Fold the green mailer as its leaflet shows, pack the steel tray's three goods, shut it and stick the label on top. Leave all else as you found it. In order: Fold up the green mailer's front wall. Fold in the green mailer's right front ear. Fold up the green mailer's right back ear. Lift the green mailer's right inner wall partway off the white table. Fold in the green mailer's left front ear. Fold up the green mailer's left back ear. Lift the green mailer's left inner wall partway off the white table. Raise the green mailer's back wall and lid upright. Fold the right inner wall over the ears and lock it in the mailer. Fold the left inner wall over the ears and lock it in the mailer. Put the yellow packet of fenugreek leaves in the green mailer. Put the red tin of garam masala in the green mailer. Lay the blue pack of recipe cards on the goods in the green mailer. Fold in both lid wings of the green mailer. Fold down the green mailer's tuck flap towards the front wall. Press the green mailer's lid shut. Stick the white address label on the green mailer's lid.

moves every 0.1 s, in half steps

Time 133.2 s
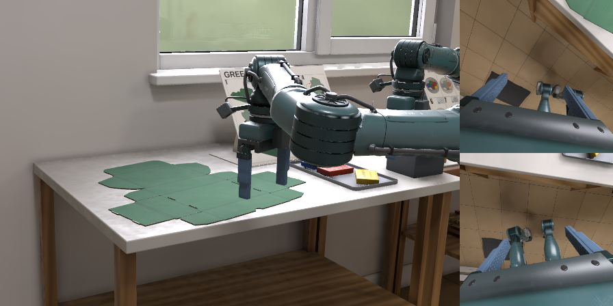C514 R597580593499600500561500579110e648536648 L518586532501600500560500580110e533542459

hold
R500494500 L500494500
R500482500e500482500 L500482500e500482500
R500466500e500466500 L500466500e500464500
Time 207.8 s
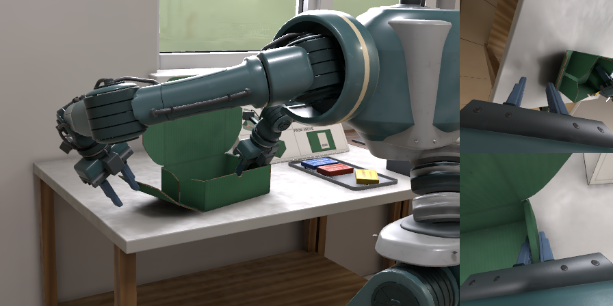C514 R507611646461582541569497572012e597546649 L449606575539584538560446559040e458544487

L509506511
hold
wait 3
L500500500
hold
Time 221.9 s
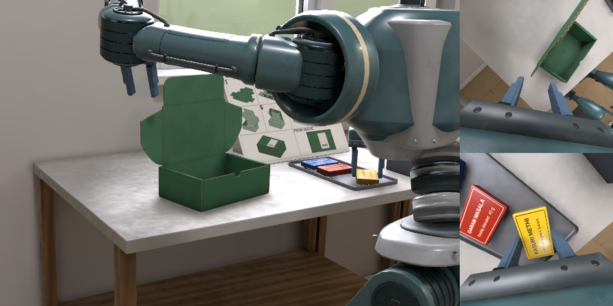C514 R594612662500600500599500486057e661531640 L453554603513595528592498461050e458516515

R500494500
R496456500
R488420497
R461420484500490500500
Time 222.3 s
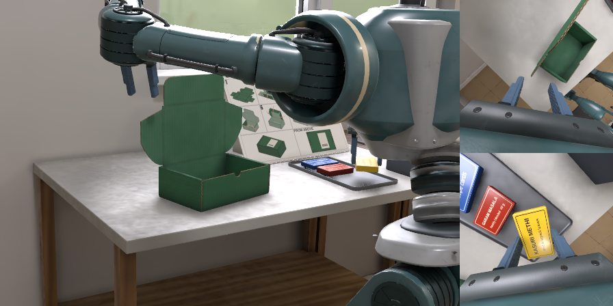C514 R592601662500600500599500487057e662530639 L453554603513595528592498461050e458516515

R433438470500478500500
R413460462500472500500
R409474459500472500500e426506541
R405478459500470500500
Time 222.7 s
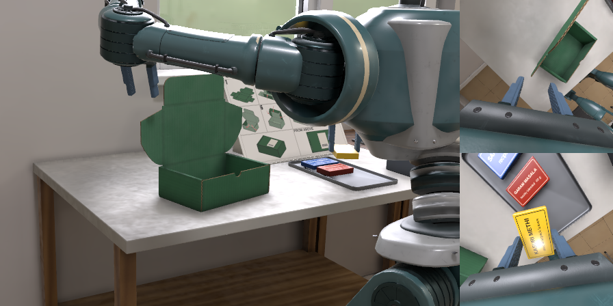C514 R573593653500600500600500508057e651531646 L453554603513595527592498461050e458516515

R405480459500470500500
R405480459498472502500
R405480459498472502500
R407482459500472500500
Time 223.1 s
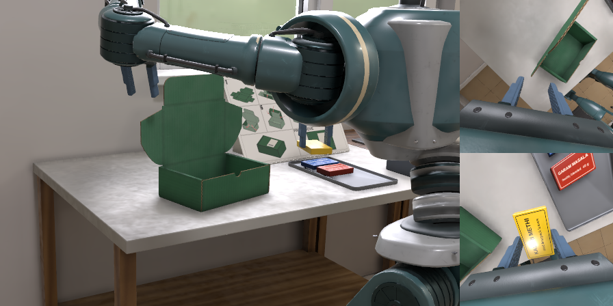C514 R553588644500600500596500529057e631532653 L453554603513595527592498461050e458516515

R405482459500472500500e397496511
R406486457500474502500e401490505
R406490457500478502500e400496497
R406494457500480500500e399504489
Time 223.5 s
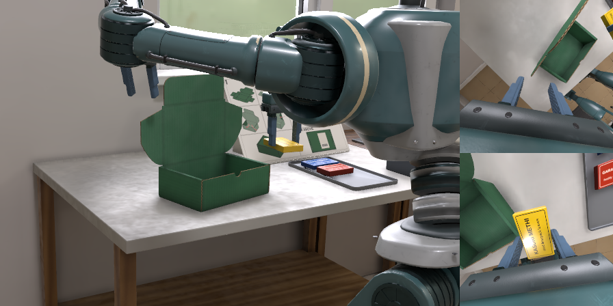C514 R532585635500600500589500546057e608532654 L453554603513595527592498461050e458516515

R404494455500482502500e397500480
R406498455500482502500
R406498455502482502500
R404498455502482500500
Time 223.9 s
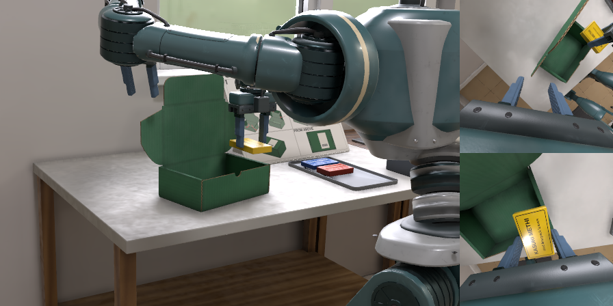C514 R511585625500600500581500558057e586532648 L453554603513595527592498461050e458516515

R404498455500482500500
R406500457500480502500
R409510459500480502500e417498440
R425536467500486502500e431510443
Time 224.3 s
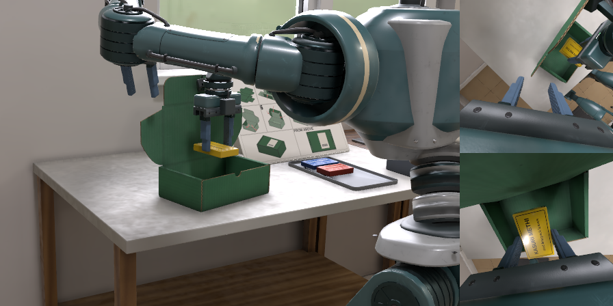C514 R491586615500600500572500569057e566532636 L453554603513595527592498461050e458516515

R448560479500492502500e456526456
R473580491e478538472
R492584499
R500572502
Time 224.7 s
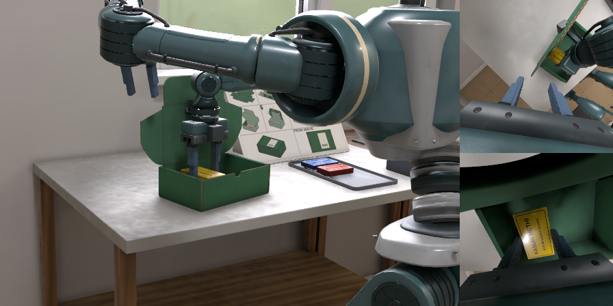C514 R486602613500600499571500571057e560539629 L453554603513595527592498461050e458516515

R500556502
R500548502
R502542500
R500524500
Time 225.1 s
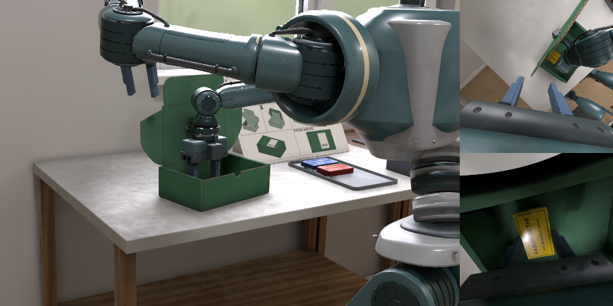C514 R486612613500600499571501571057e560545627 L453554603513595528592498461050e458516515

R500508500502500500509
hold
hold
hold
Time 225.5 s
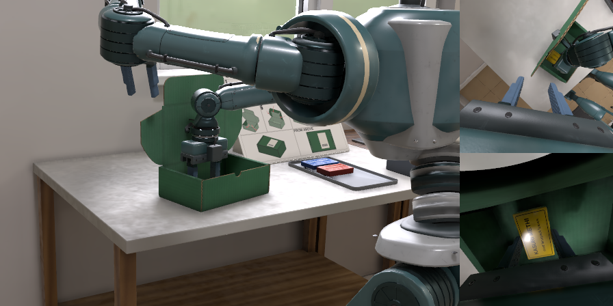C514 R486612613499600500571500571057e560545627 L453554603513595528592498461050e458516515

hold
hold
hold
hold
R500454500
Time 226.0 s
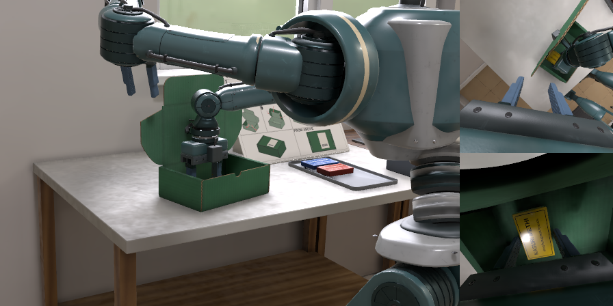C514 R486612613500600500571500571066e560545627 L453554603513595528592498461050e458516515

R502408500
R508390503e506440525
R517402510498498498500
R539422530498488498500
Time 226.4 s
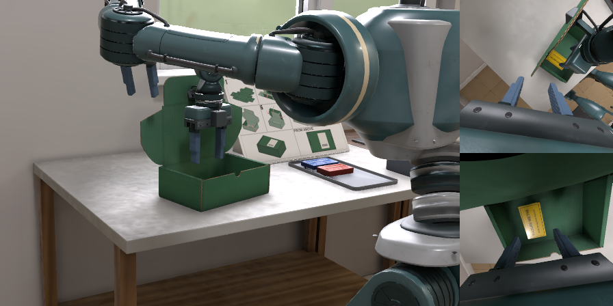C514 R489590615500600500569500572066e562535632 L452554603513595528592498461050e458516515

R564448546500476500500
R579476558500470500500
R585494562500470500500e583496556
R586504564498472500500e590496550
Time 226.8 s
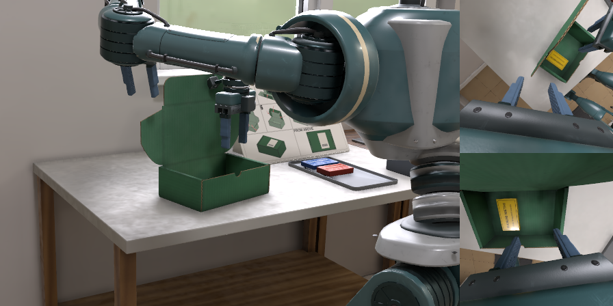C514 R506585628499600500553500585066e577532644 L453554603513595528592498461050e458516515

R586504564498472498500
R586502564500470498500
R587502562500470500500
R586502564500470500500
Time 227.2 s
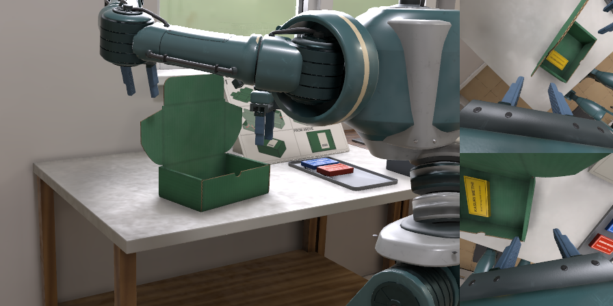C514 R525585642499600500532500595066e598531652 L453554603513595528592498461050e458516515

R586504564500470498500
R585506562500466498500e583490510
R586506564500462500500 Le500498502
R587504562500460500500
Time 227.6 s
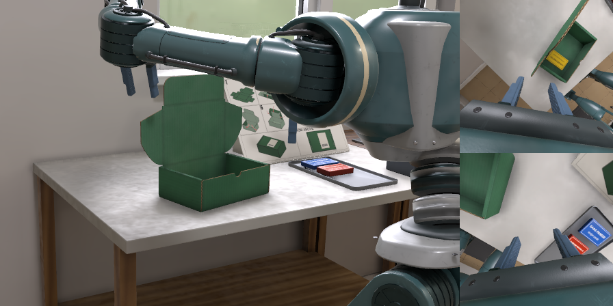C514 R544586656499600500506500600066e617530654 L453553603513595528592498461050e458516515

R587506562500460500500
R585508560500460498500
R585506562500460500500
R587508562500456500500
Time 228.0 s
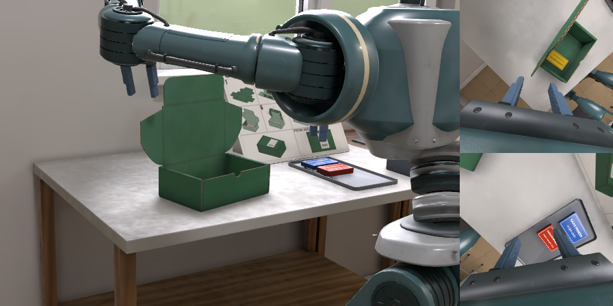C514 R562588669499600500476500597066e634529652 L453554603513595528592498461050e458516515

R585516560500454500500
R566540548500454500500
R547560534500454498500
R523544516502470498500
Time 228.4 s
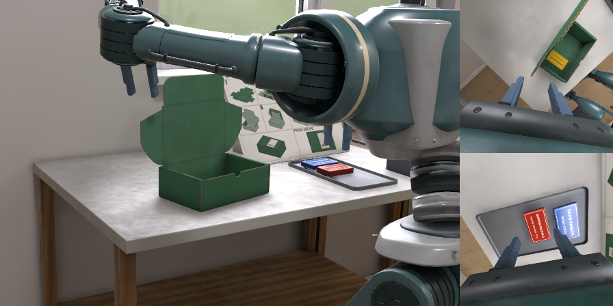C514 R575597679500600499446501584066e644531649 L453554603513595528592498461050e458516515

R506514505502490500500
R500500500
hold
R500506500
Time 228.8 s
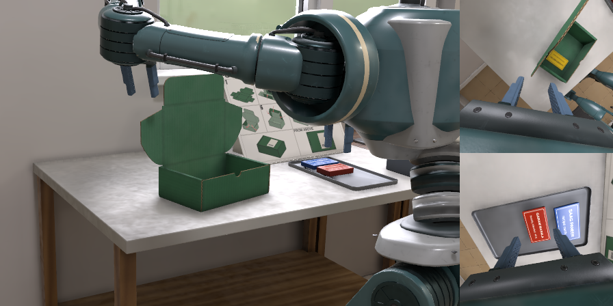C514 R576598679500600500445500583066e644531649 L453554603513595528592498461050e458516515

R500534500
R500564502500502500500
R500568502
R500556502
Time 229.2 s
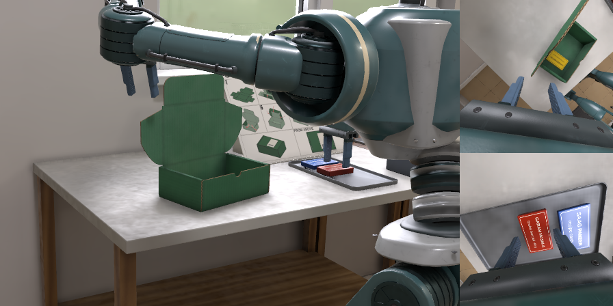C514 R576610679500600500445500584066e643535649 L453554603513595527592498461050e458516515

R500532500
hold
hold
R500498500500500500497
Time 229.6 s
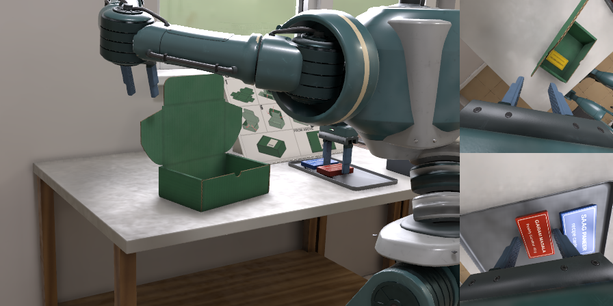C514 R575613679500600500445500584065e642536649 L453554603513595528592498461050e458516515

hold
R500500500500500500497
hold
R500500500500500500497
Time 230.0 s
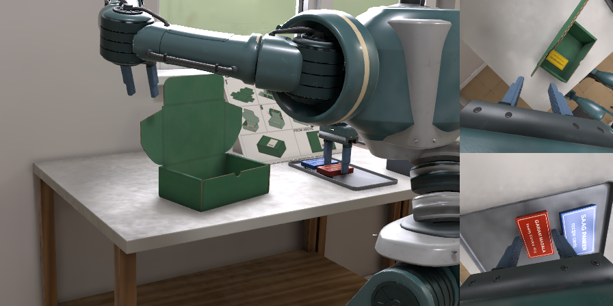C514 R575613679500600500445500584057e642536649 L453554603513595528592498461050e458516515

hold
R500500500500500500497
hold
R500500500500500500497
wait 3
R498458498500500500497
R491418493500504500500
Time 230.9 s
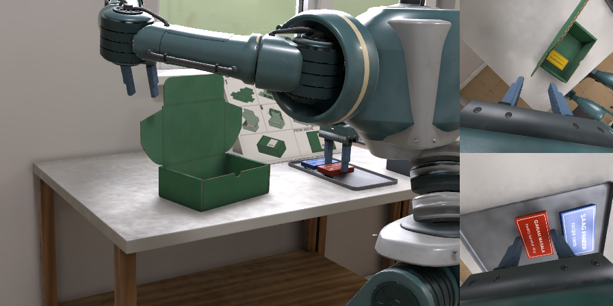C514 R575609679500600500445500584056e642535649 L453554603513595527592498461050e458516515

R468414479500516500500e493474505
R443434461500532500500e469480513
R428458449500540500500
R421472442500544500500
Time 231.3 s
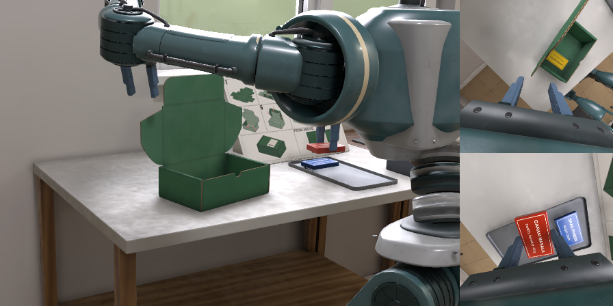C514 R565595672500600500463499593056e638531651 L452554603513595527592498461050e458516515

R417478440498546500500
R419478442498546500500
R419478442500546500500
R417478440500544500500e423494507
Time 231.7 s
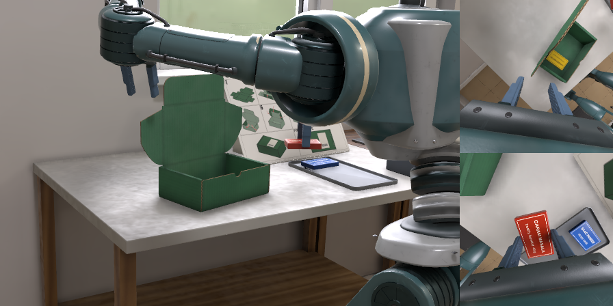C514 R547590659500600500496500600056e623532654 L453554603513595527592498461050e458516515

R417480442500544500500e419494503
R417482444500546500500e416492498
R415486442500546500500e412496492
R415490442500544500500
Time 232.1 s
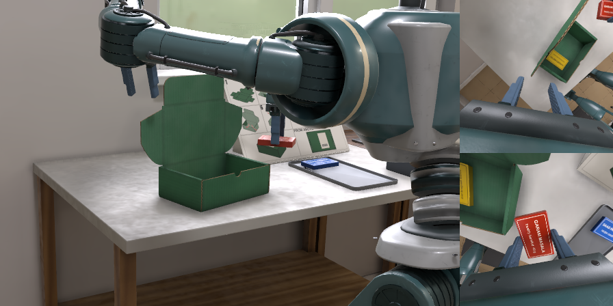C514 R529586646500600500530500596056e604531654 L453554603513595527592498461050e458516515

R415492444500542502500
R415496444500542502500
R415502446500544500500
R418512448500544500500
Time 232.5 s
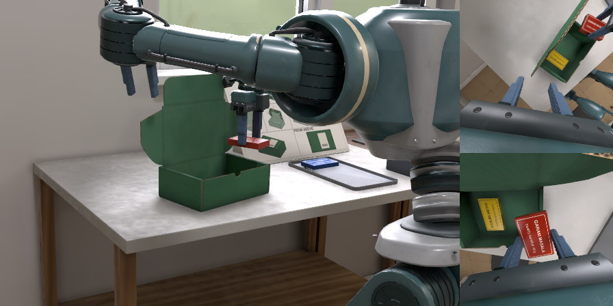C514 R511585634500600500558500581056e585532648 L453554603513595527592498461050e458516515

R435538460500532500500e437514466
R460562476500516502500e458526474
R481578490500506502500e483534484
R494580499
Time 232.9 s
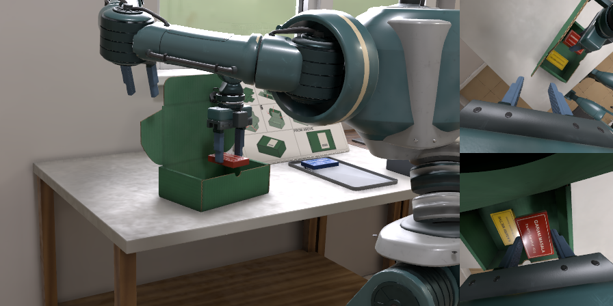C514 R500597627500600500571500571056e575537642 L453554603513595528592498461050e458516515

R500568502
R500552500
R500542500
R500538500
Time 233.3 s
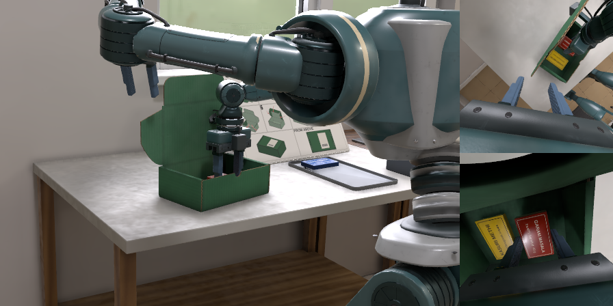C514 R500609628500600500571500571056e574543640 L453554603513595528592498461050e458516515

R500524500
R502510500500500500508
hold
hold
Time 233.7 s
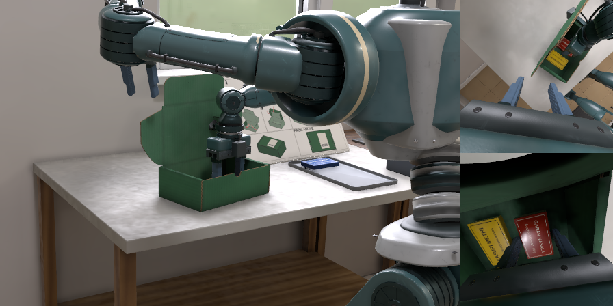C514 R500613628500600500571500571064e574545639 L453554603513595528592498461050e458516515

hold
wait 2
R500454500
R500410500
R506394503e510444519
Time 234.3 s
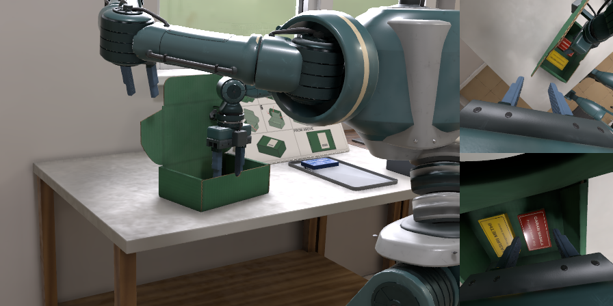C514 R500603628499600500571501571064e575541641 L453554603513595528592498461050e458516515

R515400507500496500503
R538422526500482498500
R562446544500466500500
R577476555500458500500
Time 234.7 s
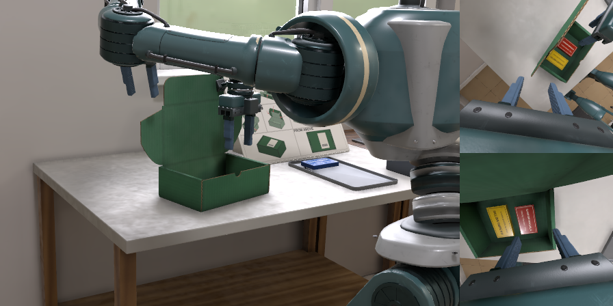C514 R509586633499600500561500580064e583532647 L452554603513595528592498461050e458516515

R583494560500454500505
R585504562500454498500e584496526
R584504566500456498500e587494520
R580506570498458500500e581492516
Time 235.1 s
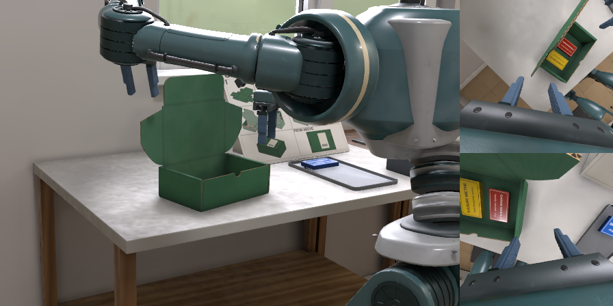C514 R527585647500600500531500595069e602531653 L453554603513595528592498461050e458516515

R576506573498460500500
R569504579500462498500
R565502580502464500500
R565508582500464500500
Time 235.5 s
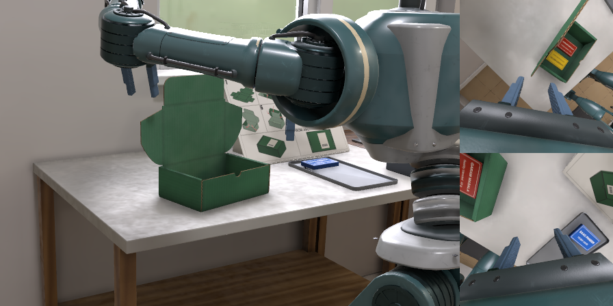C514 R542586663499600500502500600069e618531654 L453554603513595528592498461050e458517515

R563508584500464500500
R562506586500464498500e539494496
R565506584502462498500e530490497
R565508582502462500500
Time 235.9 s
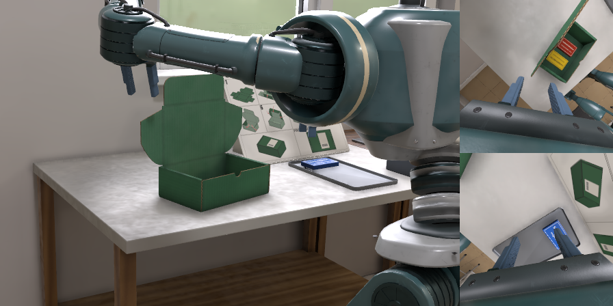C514 R556588682500600500475500597069e626530654 L453554603513595528592498461050e458516515

R563516580500460500500 L500502500
R548540565500456500500
R532558545502454500500
R518544522502470500500
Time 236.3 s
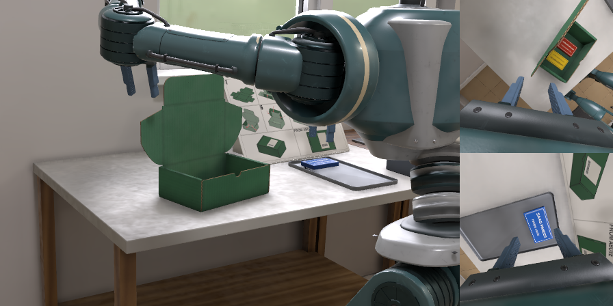C514 R567596696500600500446500584069e629533653 L453554603513595528592498461050e458516515

R505516507
hold
hold
R498536500
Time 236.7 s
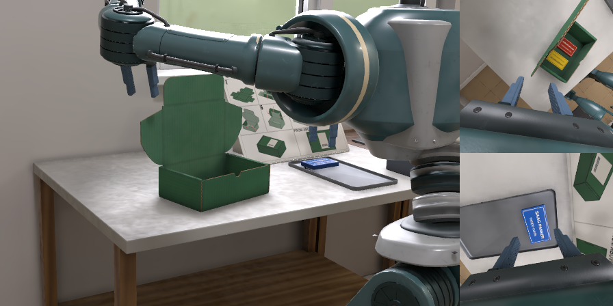C514 R567598697499600500443500582069e629534653 L453554603513595528592498461050e458516515

R500570502
R500576502
R500558500
R500532500
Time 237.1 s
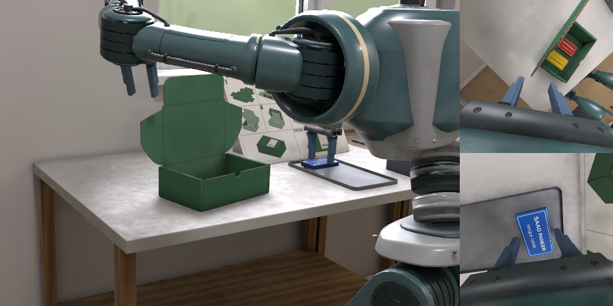C514 R567612697500600500443500582069e626539653 L453554603513595528592498461050e458516515

hold
hold
R500498500500500500497
hold
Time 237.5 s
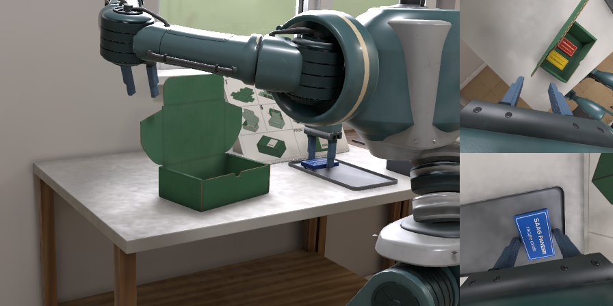C514 R567613697499600500443500582066e626540653 L453554603513595528592498461050e458516515

R500500500500500500497
hold
R500500500500500500497
hold
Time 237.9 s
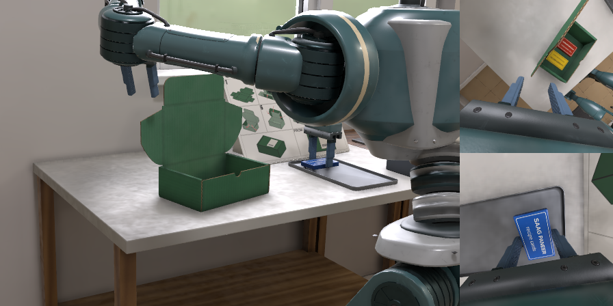C514 R567613697499600500443500582060e626540653 L453554603513595528592498461050e458516515

R500500500500500500497
hold
R500500500500500500497
hold
hold
R500500500500500500497
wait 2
R498458498e506474505
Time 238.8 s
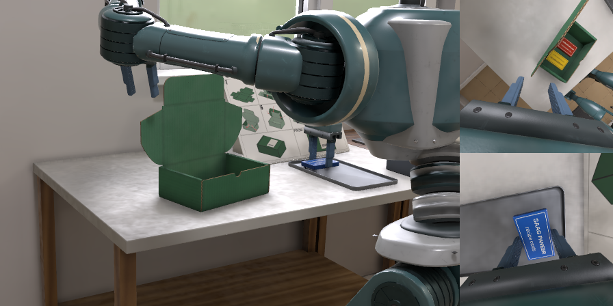C514 R567613697499600500443499582058e626540653 L453554603513595528592498461050e458516515

R493418491500502500500e516462503
R475412468500516500500e512466503
R459438444498530498500
R444458429498536500500
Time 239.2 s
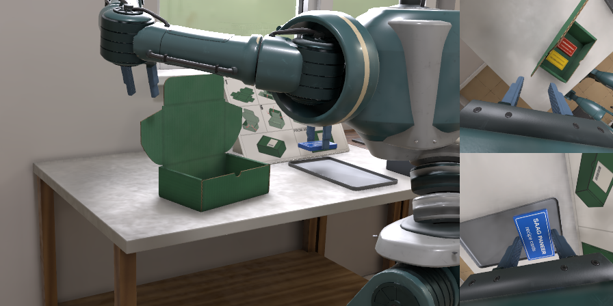C514 R562597691500600500452500588058e628533653 L453554603513595527592498461050e458516515

R439472422500540500500
R439478420500542500500
R439478418500542500500
R439480420500540500500e466494503
